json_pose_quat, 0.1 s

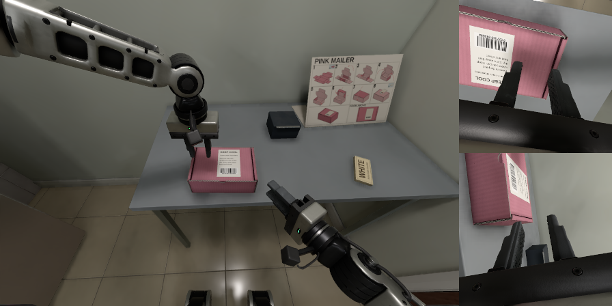R 322 -111 136, 85 51 -14, 12 7 99, 30. L 417 81 177, 0 0 -100, 1 100 0, 34. Base. Head 0 49. Camera 118 0 513, 66 0 -75, 0 -100 0
{"right": {"position": [0.322, -0.111, 0.136], "rotation": [0.320, 0.371, 0.659, 0.571], "gripper": 0.030}, "left": {"position": [0.417, 0.081, 0.177], "rotation": [0.002, 0.007, 1.000, -0.002], "gripper": 0.034}, "base": [0.000, 0.000, 0.000], "head": [0.001, 0.849]}

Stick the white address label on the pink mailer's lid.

{"right": {"position": [0.322, -0.112, 0.137], "rotation": [0.322, 0.372, 0.657, 0.571]}, "left": {"position": [0.419, 0.123, 0.191], "rotation": [0.000, 0.007, 1.000, 0.000]}}
